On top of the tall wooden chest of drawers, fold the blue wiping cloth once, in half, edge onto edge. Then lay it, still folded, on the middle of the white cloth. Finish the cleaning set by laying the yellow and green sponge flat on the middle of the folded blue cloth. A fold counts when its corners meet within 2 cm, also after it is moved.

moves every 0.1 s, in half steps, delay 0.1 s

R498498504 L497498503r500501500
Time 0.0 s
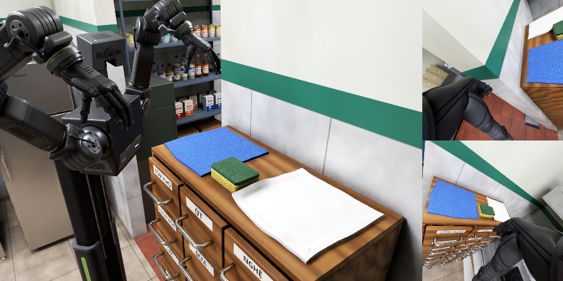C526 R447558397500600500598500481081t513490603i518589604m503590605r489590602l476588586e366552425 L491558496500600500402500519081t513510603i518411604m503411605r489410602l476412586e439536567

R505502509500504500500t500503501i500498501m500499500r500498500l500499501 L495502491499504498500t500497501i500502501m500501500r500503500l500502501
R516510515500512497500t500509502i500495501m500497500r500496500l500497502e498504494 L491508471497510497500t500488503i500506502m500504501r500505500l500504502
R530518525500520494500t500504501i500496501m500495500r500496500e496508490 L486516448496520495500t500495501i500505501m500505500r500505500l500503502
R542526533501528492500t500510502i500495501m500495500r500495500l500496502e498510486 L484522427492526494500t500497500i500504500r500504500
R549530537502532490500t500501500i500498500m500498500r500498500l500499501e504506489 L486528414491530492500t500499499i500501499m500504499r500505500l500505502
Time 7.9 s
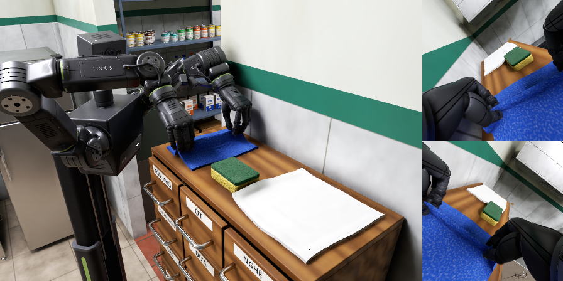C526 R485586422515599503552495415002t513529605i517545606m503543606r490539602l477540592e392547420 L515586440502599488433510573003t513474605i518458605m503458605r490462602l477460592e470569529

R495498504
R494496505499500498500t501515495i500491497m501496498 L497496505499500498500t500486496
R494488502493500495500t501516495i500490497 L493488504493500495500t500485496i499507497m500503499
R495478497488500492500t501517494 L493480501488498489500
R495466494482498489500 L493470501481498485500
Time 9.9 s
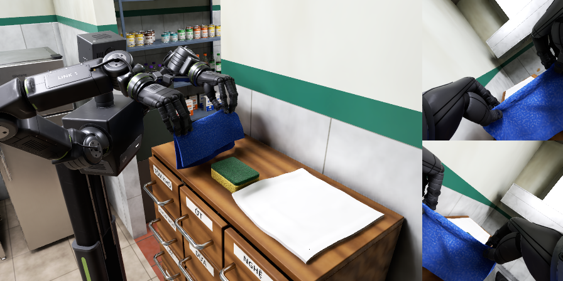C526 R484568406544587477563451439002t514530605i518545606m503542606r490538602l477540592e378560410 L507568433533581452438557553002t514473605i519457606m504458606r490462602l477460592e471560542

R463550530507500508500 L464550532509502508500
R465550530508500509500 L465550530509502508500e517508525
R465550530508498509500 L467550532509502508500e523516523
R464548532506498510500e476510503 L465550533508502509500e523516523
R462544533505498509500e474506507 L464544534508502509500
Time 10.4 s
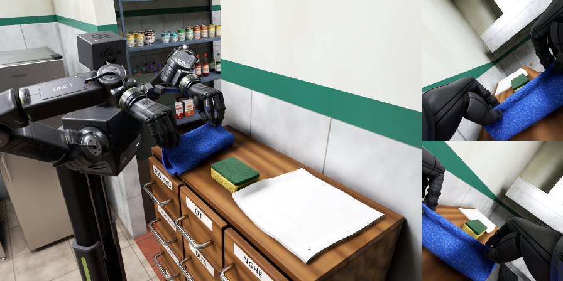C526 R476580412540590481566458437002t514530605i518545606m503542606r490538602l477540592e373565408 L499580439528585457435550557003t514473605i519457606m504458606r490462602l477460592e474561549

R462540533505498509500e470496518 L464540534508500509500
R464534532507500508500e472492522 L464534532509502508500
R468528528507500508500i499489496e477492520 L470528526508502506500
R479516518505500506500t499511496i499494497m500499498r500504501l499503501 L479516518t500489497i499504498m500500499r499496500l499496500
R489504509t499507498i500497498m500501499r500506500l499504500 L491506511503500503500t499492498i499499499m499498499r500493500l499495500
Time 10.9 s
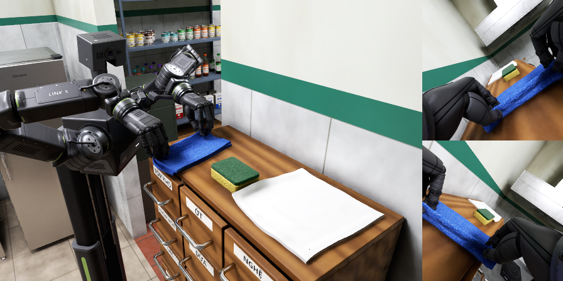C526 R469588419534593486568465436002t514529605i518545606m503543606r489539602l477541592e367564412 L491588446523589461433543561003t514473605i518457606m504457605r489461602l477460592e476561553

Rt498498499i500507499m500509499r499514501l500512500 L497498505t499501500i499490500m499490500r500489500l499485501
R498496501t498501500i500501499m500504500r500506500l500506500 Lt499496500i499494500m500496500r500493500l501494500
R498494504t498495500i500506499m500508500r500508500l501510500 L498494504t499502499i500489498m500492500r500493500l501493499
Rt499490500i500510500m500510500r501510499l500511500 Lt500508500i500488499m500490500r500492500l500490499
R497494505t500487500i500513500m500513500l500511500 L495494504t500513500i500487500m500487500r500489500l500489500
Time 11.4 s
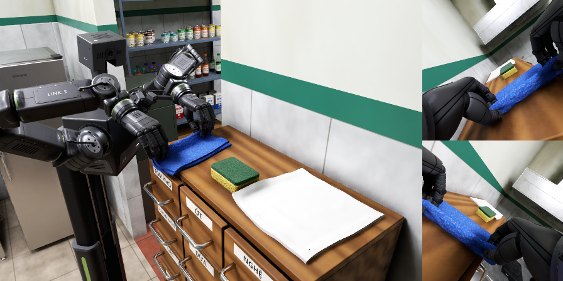C526 R468588419533593486569466436015t512526605i518553605m503554605r489553602l477554592e367563412 L491588446522590462433542561016t513474604i518445605m503446605r489449602l476446592e476561553

R498494504r500510500l501509500 L497494503t500510500r500491500l500490500
Rl500506500 Lr500492500l501494500
Li500499500
R497498503
hold
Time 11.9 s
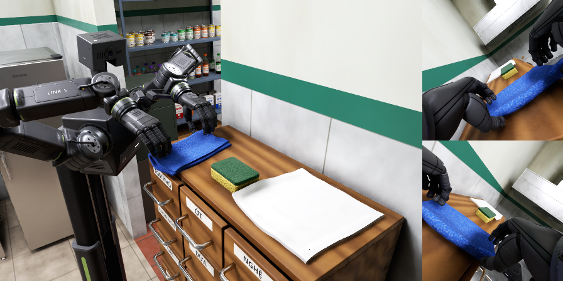C526 R469587419533593486569466436034t512516605i518562605m503563605r489563602l477564592e367563412 L491588446522590462433542561034t513484604i517437605m503437605r489437602l477436592e475561553

L497498505
hold
hold
R497498505
L497498505
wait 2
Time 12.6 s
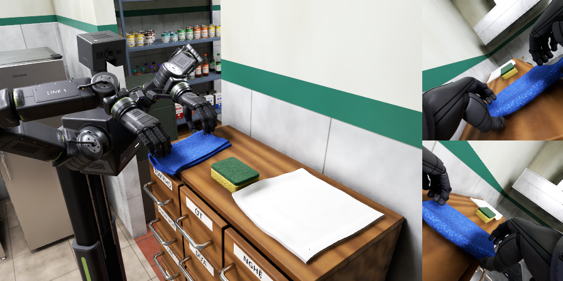C526 R468587419533593486569466436034t512516605i518562605m503563605r489563602l477564592e367563412 L491587446522590462433542561034t513484604i517437605m503437605r489437602l477436592e475561553

hold
hold
R494488502495494497500t500499500i500502500m500501500r500501500l500502500 L489478509t500501500r500499500l500499500
R491478502489488494500t500498500m500502500r500502500 L482456521500498500500t500502500i500499500m500499500r500498500l500498500
R487468501484480490500t500497500i500503500m500503500r500503500l500503500 L473438548506492500500
R485468498478476487500t500498500i500501500m500501500r500502500l500501500 L468434576510484502500i500498500m500498500l500498500
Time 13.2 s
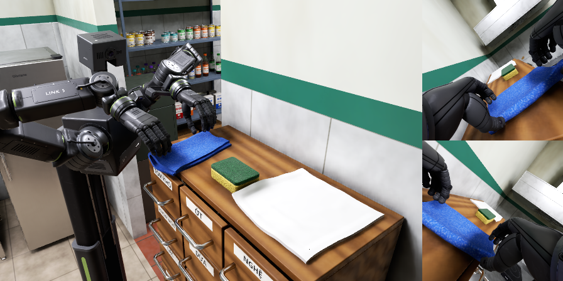C526 R468584419537591484571461442038t512514605i518564605m503565606r489565602l476566592e365566411 L489582449523590463432542560036t512485604i517437605m503436605r489435602l477434592e473558555

R488478489476474484500t500498500i500502500m500502500r500502500l500502500 L467438598514478501500
R491492484473472484500t500498500 L471444613515474502500t500501500r500499500e440442566
R496500480473470484500 L474448616518472503500e420434570
R497504479470468484500i500501500m500501500r500501500l501501500 L476452612518472503500t500501500i500499500m500499500r500499500l500499500e419442566
R497506479471468483500i500501500r500501500 L477458595515476502500e431458552
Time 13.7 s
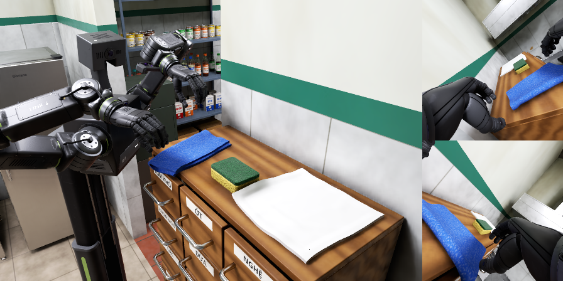C526 R467582415550583477576445465042t512512605i518566605m503567606r489567602l476568592e360583404 L484571470526593476422535552038t512486604i517435605m503435605r489435602l477433592e461546570

R497506479471470483500t500499500i500502500m500501500r500502500l500501500 L482468574513482502500e444470539
R497506479473470484500i500501500r500501500 L490480546507488502500
R499506477471470485500t500498500i500501500m500501500r500501500l500501500
R499506477471470485500
R499508477473470484500i500501500m500501500r500501500l500501500
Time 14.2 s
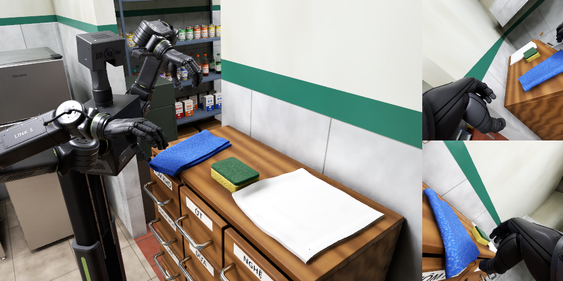C526 R467583409566571474572431497044t512511605i518568605m503568606r489568602l477570592e352594405 L481566482527595485416531545040t512487604i517434605m503434605r489434602l477432592e453542575

R497514481473470484500
R494518484471470483500i500501500m500501500r500501500l500501500
R492524488471470483500
R493530492473470481500t501499500r500501500
R495534497473472484500
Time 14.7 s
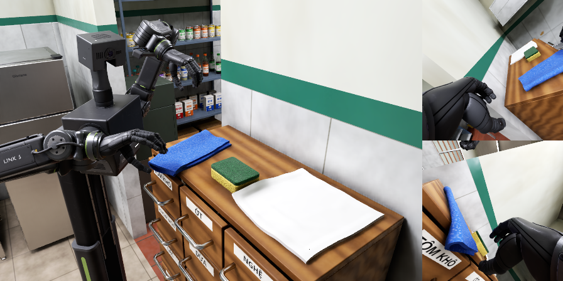C526 R467588405581555479558425531046t512510605i518569605m503569606r489569602l477571592e347604407 L481566482527595485416531545040t512487604i517434605m503434605r489434602l477432592e453542575

R497536500473472484500
R500530503477476489500
R500520506482480492500 L498500504
R498510507488488495500
hold
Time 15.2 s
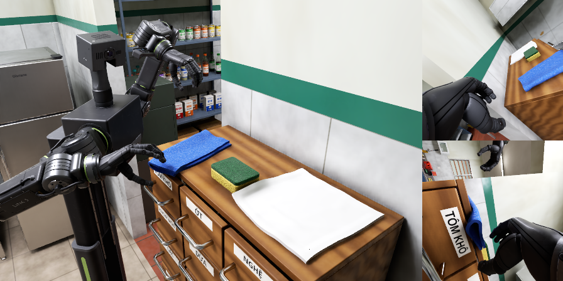C526 R467593405588545485545426550047t513509605i518569605m503569606r489570602l477571592e353625404 L481566481527595485416531545040t512487604i517434605m503434605r489434602l477432592e453542575

hold
hold
hold
hold
hold
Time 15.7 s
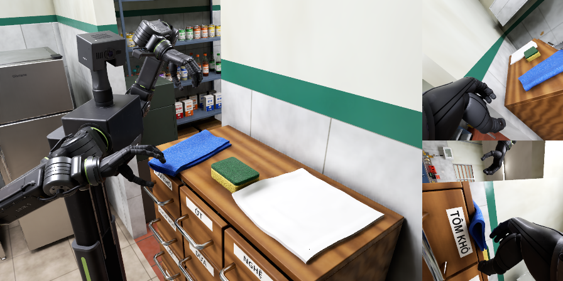C526 R467594405589544486544427552047t513509605i518569605m503569606r489570602l477571592e353625404 L481566482527595485416531545040t512487604i517434605m503434605r489434602l477432592e453542575

R498498504
L500500503
R498498504
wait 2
R506498513501500502500
R514500525504498505500
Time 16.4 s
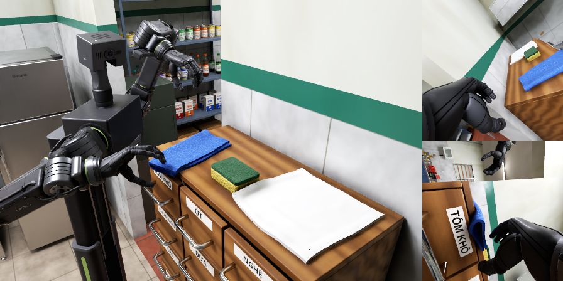C526 R467594405589544486544427552047t513509605i518569605m503569606r489570602l477571592e353625404 L482566481527595485416531545040t512487604i517434605m503434605r489434602l477432592e453542575

R520500535505498506500
R523500538505498506500r500499500
R522498537505500506500t500501500
R519498534504500505500t500502500i500497500m500497500r500497500l500499500
R511496525t500504500i500495500m500495500r500495500l500496500
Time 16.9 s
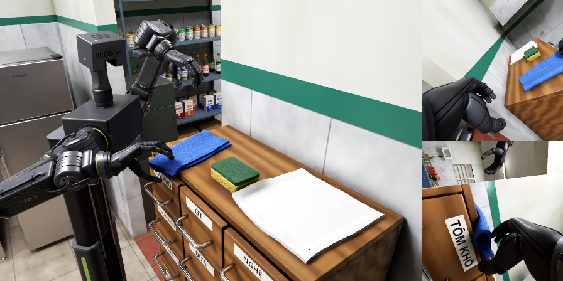C526 R472594412587549488548427549046t513510605i518568605m503568606r489569602l477571592e355616401 L482566482527595485416531545040t512487604i517434605m503434605r489434602l477432592e453542575

R503492513t500505500i500495500m500495500r500495500
R498490504i500495500m500495500r500495500l500497500
R497488503t500504500i500495500m500494500r500495500l500497500
R496490501t500505500i500495500m500494500r500495500l500497500
R494492502500500500500t500505500i500495500m500494500r500495500l500497500
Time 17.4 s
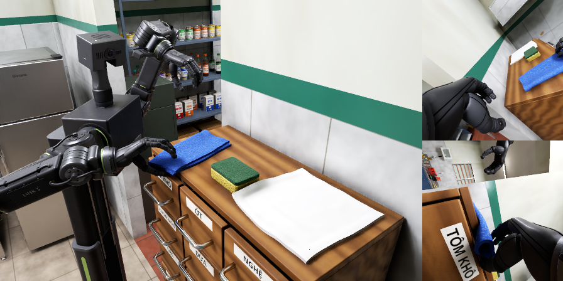C526 R473593413586549489548427549033t513515605i518561605m503560606r489561602l477566592e356614401 L482566481527595485416531545040t512487604i517434605m503434605r489434602l477432592e453542575

Rt500505500i500495500m500494500r500495500l500497500
Rt500505500i500495500m500494500r500495500l500497500
R497496503t499506500i500495500m500494500r500495500l500497500
Rt499506500i500495500m500494500r500495500l500496500
Rt500506500i500495500m500494500r500495500l500496500
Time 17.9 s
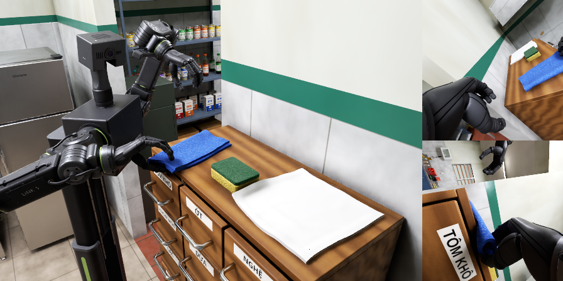C526 R472592413586549489548427549015t512524605i518552605m503550606r489553602l477560592e355614401 L482566482527595485416531545040t512487604i517434605m503434605r489434602l477432592e453542575

Rt500506500i500495500m500494500r500495500l500495500
Rt500507499i500495500m500494499r500495500l500494500
Rt500507499i500494500m500493499r500495500l500494500
Rt500507499i500493499m500493499r500494500l501494499
Rt500506499i500492499m501493499r500494500l501493499
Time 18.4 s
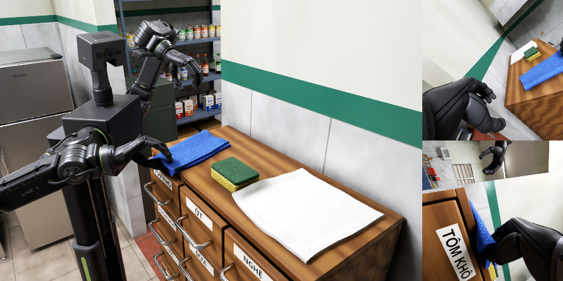C526 R472592413586549489548427549005t513528606i518547606m503543606r489545602l477552592e355614401 L482566482527595485416531545040t512487604i517434605m503434605r489434602l477432592e453542575

Rt500503499i499492498r500494500l500494500
Rt500507498i499496499m501496498r500495500l500494500
Rt500513497i499494498m500496498l500492500
Rt501515496m500496498r500499499l501495500 L499500498t500498500i500501500m500501500r500501500l500501500
Rt501511497i499497498m500499498r500504500l500500501 L505506482499504498500t500499500
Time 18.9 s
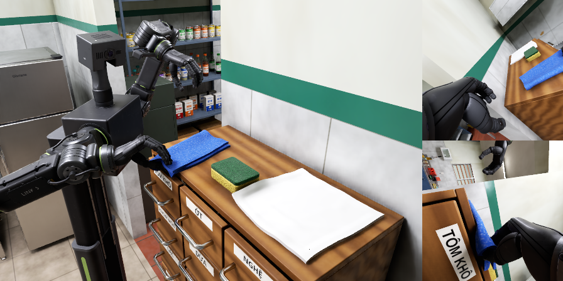C526 R472592413586549489548427549004t513527606i518545606m503542607r489538602l477541592e355614401 L482566481527595485416531545039t512486604i517435605m503434605r489434602l477432592e453542575

Rt500508498i499499499m500502498r500506500l500504500 L513514460496510498500t500497500i500503500m500503500r500503500l500502500
R500498503t500500499i500508500m501509499r500509500l499513501 L523524432495514497500t501495500m500502500l500503500
Rt500504499i500500499m501503499r500506500l498508500 L530532410492518497500t501487498i500506499m500503499r500504500l500505500
Rt500498499i500505499m501507499r500509500l501506499 L535538397490520495500t500499500i500501500m500501500
Rt500500499i500501499m500503499r500504500 L535538392489522496500t500494499i500505500m500503500r500504500l500504500e532528424
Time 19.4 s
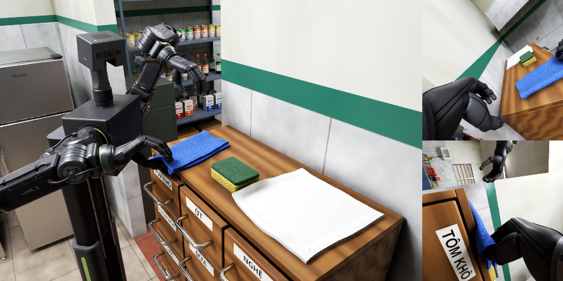C526 R472592413586549489548427549007t513529605i518550606m504549606r489547602l475551593e356614401 L486570468527594480421534551027t513478604i517439605m503438605r489438602l477437592e459545564

Rt500493499i500507499m500508499r500508500l501506499 L535538392488522495500t499502501i500501501l500502500
R495498504t500497500i500502500m500502500r500503500l500504500 L535538395488522495500t500499500i500504500m500505500r500504500l500504500
R487500498t500493500i500506500m500506500r500507500l500508500 L532540400489522494500t500502501i500501500m500503500e549560422
R481502493t500496500i500503500m500503500r500504500l500504500 L530542413490518495500t501493499i500505499e558574430
R478506490t500491500i500508500m500508500r500509500l500509500 L523544438492512497500t500499500i500502500m500502500e549564449
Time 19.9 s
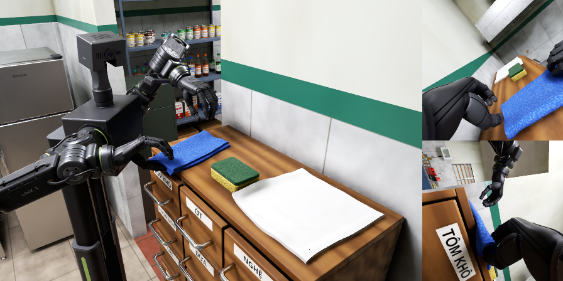C526 R471592412586549489548427549023t512522604i518557605m504557605r489557602l477559592e355616401 L495580442526591468432540562022t513477604i517443605m503442605r489443602l477442592e468556547

R481510493t500488500i500512500m500511500r500511500l500512500 L515544466t500493498i500504499m500503499
R485508498r500510500l500510500 L505540488t501486496i500508498m500505499
R490502504 L502534499t500503500i500499500m500501500e517524493
L504520507t499507502m500499501e520524498
L509508513e521522506
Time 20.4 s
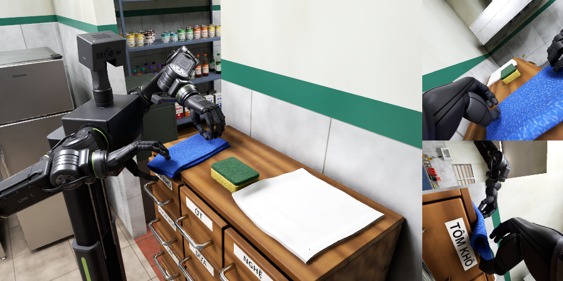C526 R468594410587549489548427549046t512510604i518569605m504568605r489569602l477571592e353619403 L497588437525590465434542562015t513473603i517446605m503445605r489444602l477442592e474563543

L512502516
L510496518
L502478517t500501500
L495460515
L492450515
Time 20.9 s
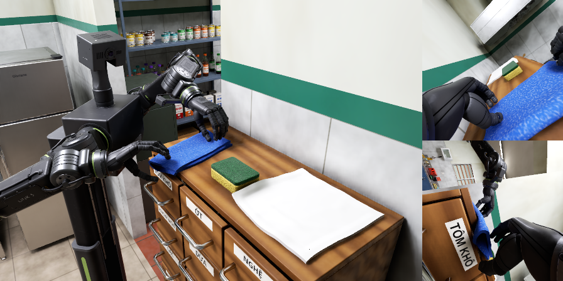C526 R469594410586549489548427549046t512510604i518569605m504568605r489569602l477571592e353619403 L499587440525590465434542562020t512477604i517444605m503444605r489444602l477442592e475563546

R495498504 L491452514
L492468509
L497484505
hold
L498498504500502500500
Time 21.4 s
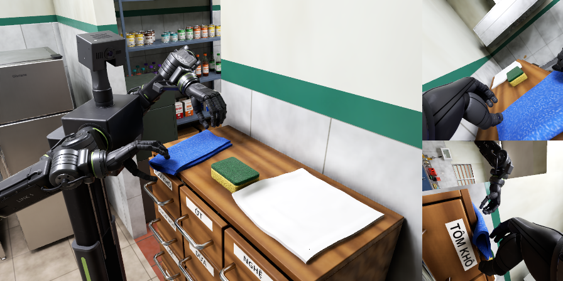C526 R468594410586549489548427549046t512510604i518569605m504568605r489569602l477571592e353619403 L498580441526590466434542562020t512477604i517444605m503444605r489444602l477442592e474561547

hold
hold
hold
hold
L498502501
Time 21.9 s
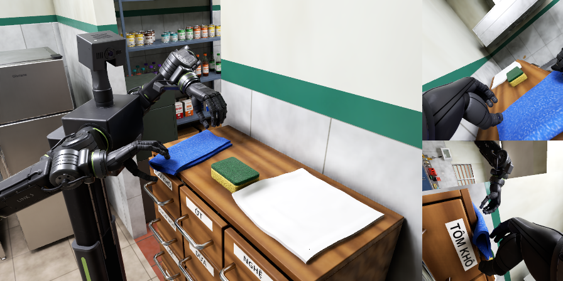C526 R468594410586549489548427549046t512510604i518569605m504568605r489569602l477571592e353619403 L498580441525590465435542563020t512477604i517444605m503444605r489444602l477442592e474561547

L499512498
L500522497
L499530496
L500534494
L500534494
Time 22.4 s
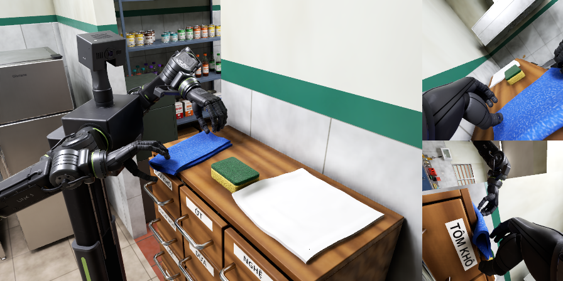C526 R468594410586549489548427549046t512510604i518569605m504568605r489569602l477571592e353619403 L499585440525590465435542563020t512477604i517444605m503444605r489444602l477442592e475563546

L499530496
L503520503
L506508510
L510502515
L509496516
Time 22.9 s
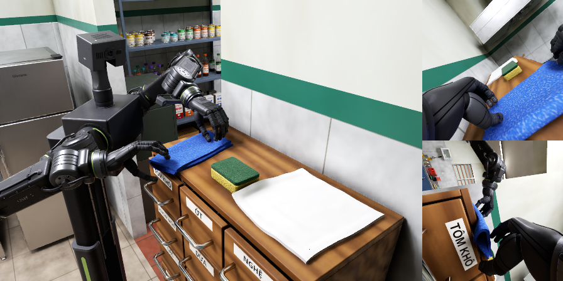C526 R468594410586549489548427549046t512510604i518569605m504568605r489569602l477571592e353619403 L500589440525590465435542563020t513477604i517444605m503444605r489444602l477442592e476565546

L503480516
L496462514
L492452512
L489452512
L492466509
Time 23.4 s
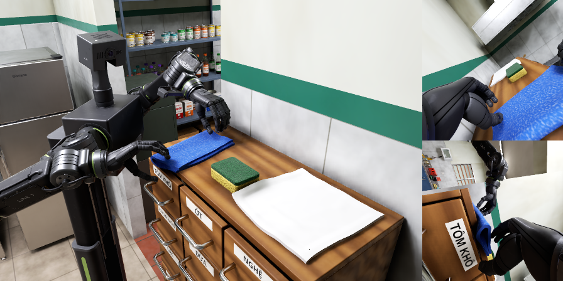C526 R468594410586549489548427549046t512510604i518569605m504568605r489569602l477571592e353619403 L500582442525590465435542563020t513477604i517444605m503444605r489444602l477442592e475562548

hold
hold
hold
hold
R495496512501498502500t500498500i500502500m500503500r500503500l500502500 L491502489
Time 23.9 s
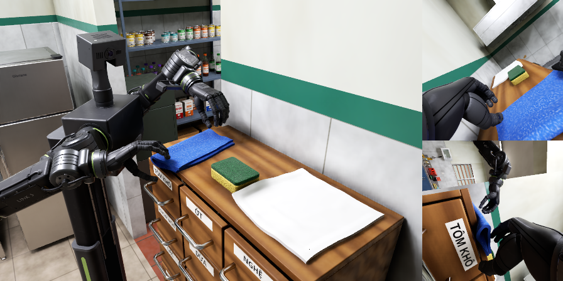C526 R469594410586549489548427549046t512510604i518569605m504568605r489569602l477571592e353619403 L500580442525590465435542563020t513477604i517444605m503444605r489444602l477442592e475562548

R490494522503496503500 L480506475
R487494527503494503500t500492500i500507500m500508500r500507500l501504500 L472514456
R485494529503494503500t500498500i500502500m500502500r500501500l500502500 L469520450
R487494530505494503500t500494500i500506500m500506500r500505500l501503499 L472526458
R489494530505494503500t500494500i500506500m500506500r500506500l500506498 L479530476
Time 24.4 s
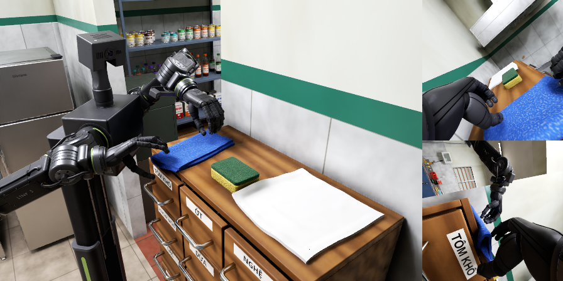C526 R466593415586551493548427549057t512505604i518574605m503574605r489574602l477575592e352619404 L495583433525590466435542563020t513477604i517444605m503444605r489444602l477442592e472563540

R491494532504494505500 L486530491
R492494533503494503500 L490526498
R499494533503494503500 L493516501
R508494527 L494508502
R516496521
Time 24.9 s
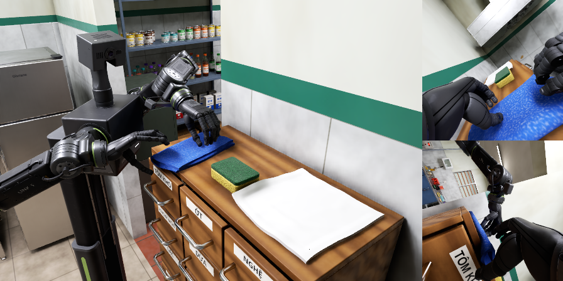C526 R466592422584554498548427549068t512499604i518580605m503580605r489580602l477581589e352617403 L493588432525590465435542563020t512477604i517444605m503444605r489444602l477442592e472564538

R520496517
R516490512
R509482511
R507478508499502498500
R507478508t500502500i500498500m500497500r500498500l500498501
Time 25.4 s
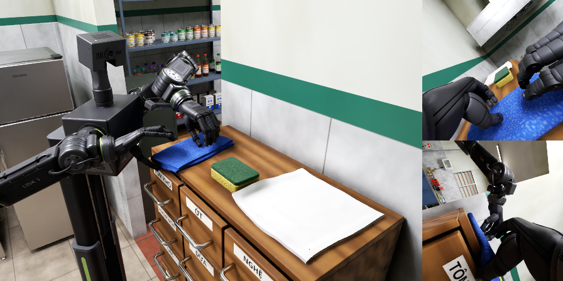C526 R469590423584554498548427549068t512499604i518580605m503580605r489580602l477581589e355612401 L494589431525590465435542563020t512477604i517444605m503444605r489444602l477442592e472564538

R510482505497504497500t501506501i500496501m500498501r500493500l500494502
R511484501496504495500t500502500i500497500m500498500r500498500l500498501
R511490498496506495500t500503500m500499500r500495500l500496501
R510494496496506495500t500511500i500495500m500496500
R508498493496506495500t500503500i500497500m500495500l500497501
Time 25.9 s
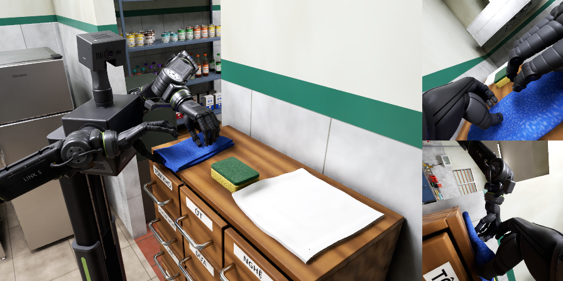C526 R472587422585552494548427549058t512505605i518575605m503577605r489574602l477575591e357608400 L494589431525590465435542563020t512477604i517444605m503444605r489444602l477442592e472564538

R505500490496506495500t500503500i500495500m500495500r500496500l500496500
R505502488t500502500i500496500m500495500r500496500
R505504488497504497500t500502500i500499500m500499500r500496500l500496500
Rt501512499i500494500m500497500r500496500l500497500
Rt500499500i500499500m500499500r500499500l500499500
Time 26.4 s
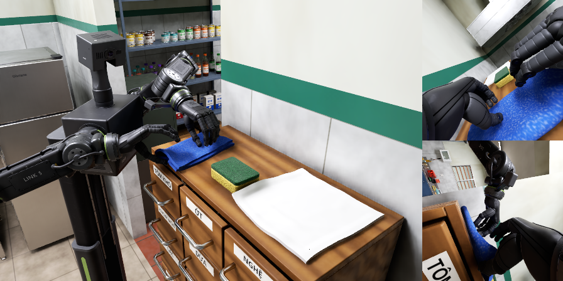C526 R474588419587549490547427549046t513511605i518569605m504571605r489568602l477569592e357608400 L493589431525590465435542563020t512477604i517444605m503444605r489444602l477442592e472564538

Rt500510499i500493500m500495500r500495500l500496500
Rt500496500i500501500m500499500r500502500l500502500
hold
Rt500494500
hold
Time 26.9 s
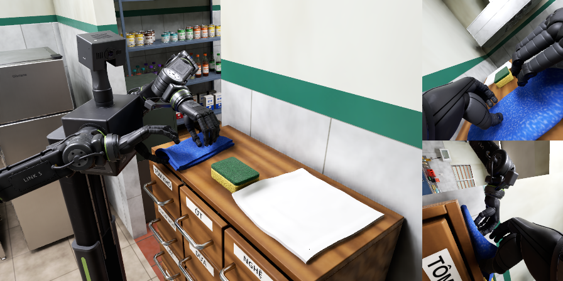C526 R474588419587549490547427549046t513510604i518568605m504569605r489569602l477570592e356608400 L493589432525590465435542563020t512477604i517444605m503444605r489444602l477442592e472564538

hold
Rt500502500i500498500m500498500r500498500l500499500 L498478510t500501500i500499500m500499500r500499500l500499500
R497500503t500506500i500495500m500495500r500495500l500495500 L497458518t500503500i500497500m500497500r500498500l500497500
R496502501 L493438535500496500500
R493502501t500505500i500495500m500495500r500495500l500495500 L491432553503494500500t500503500i500497500m500497500r500497500l500497500
R493504501t500504500i500494500m500495500r500495500l500495500 L482440577504488502500m500498500
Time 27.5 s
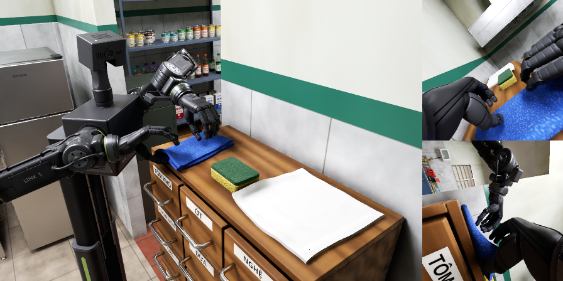C526 R474588419587549490547427549037t513515604i518564606m504564605r489565602l477566592e356608400 L493581435526590466434542562025t512479604i517442605m503442605r489442602l477440592e471561542

R494504502t500504500i500494500m500495500r500495500l500495500 L474454597508484503500t500503500i500498500m500497500r500497500l500497500
R496504501t500504500i500494500m500495500r500494500l500495500 L470464611508482503500i500498500
R496502501t500504500i500494500m500495500r500495500l500495500 L468468616510480505500t500503500i500497500m500498500r500498500l500497500e471452579
R494504500t500504500i500494500m500495500r500494500l500495500 L468470616510480505500t500503500i500497500m500498500r500497500e449442582
Rt500504500i500494500m500495500r500494500l500495500 L467470614510478505500m500498500l500498500e438442581
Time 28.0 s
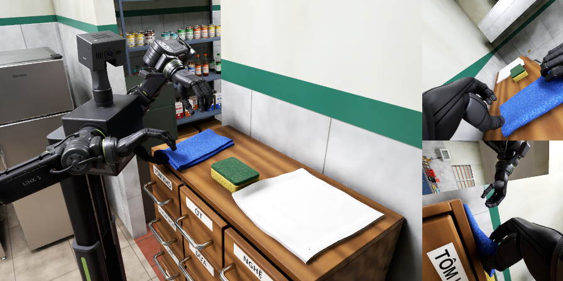C526 R473590418587549490547427549021t513521605i518554606m504556605r489556602l477557592e355610401 L488572459527593475425537555033t512483604i517438605m503438605r489438602l477436592e466551558

R494502500t500505500i500494500m500495500r500494500l500495500 L467470611510480505500t500503500i500498500m500497500r500497500l500497500e440452577
R494500500t500505500i500494500m500495500r500494500l500494500 L470470606510480505500i500498500e439460570
Rt500505500i500493500m500495500r500494500l500494500 L476476588508484503500i500498500m500498500r500498500e449472558
Rt500505500i500493499m500495500r500494500l501494500 L484482567507488502500e465482542
Rt500506500i500492498m500495500r500494500l501494500 L490490540t501501500
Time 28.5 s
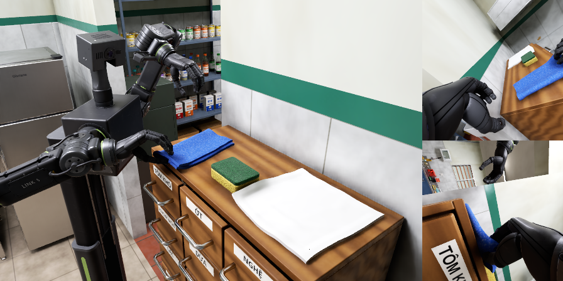C526 R472590417587549490547427549009t513526605i518546607m504549605r489547603l476549592e355611401 L482566478528595483418533547039t512486604i518435605m503435605r489434602l476433592e454543574

Rt500507500i500492498m500495500r500494500l500494500 L496496520504496502500
Rt500508499m500495500r500494500l500494500
Rt500505499i499496499m500494500l500495500
Ri499498499m500494499
Rt500511497i498493497m500499498
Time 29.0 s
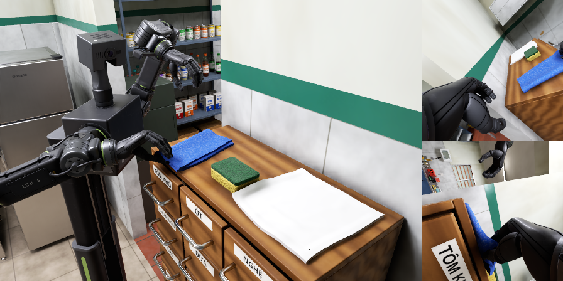C526 R472590417587549490547427549003t513527606i519544606m503541606r489539603l476540592e355611401 L482566481527595486416531545040t513487604i518435605m503435606r489434602l476433592e453542575

Rt501516496i499490497m500499498
Rt501520494i499489496m500498498
hold
Rt501518494
hold
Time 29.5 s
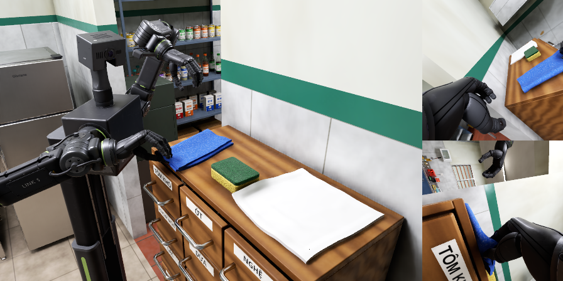C526 R472590417587549490547427549000t513530606i521543606m503542605r489538603l477540592e355611401 L482566482527595486416531545040t513487604i518435605m503435606r489434602l476433592e454542575

R500492506
R502472509
R510448515499502498500
R523422523499504498500
R538406531499504498500
R551398537499506496500
